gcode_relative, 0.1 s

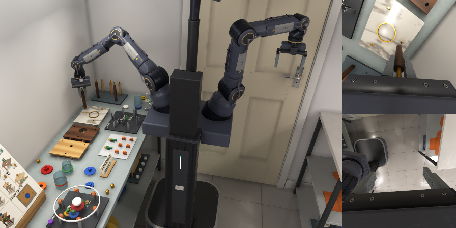R 149 -468 510, 0 0 -100, 0 -100 0, 110. L 148 715 162, 0 0 -100, -47 88 0, 19. Base. Camera -1380 -196 1165, 81 18 -56, 22 -97 2

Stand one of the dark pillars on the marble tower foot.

T2 G91 G1 X-1.7 Y0.2 Z0.7 A-0.1 B-0.1 C0.5 S0.0
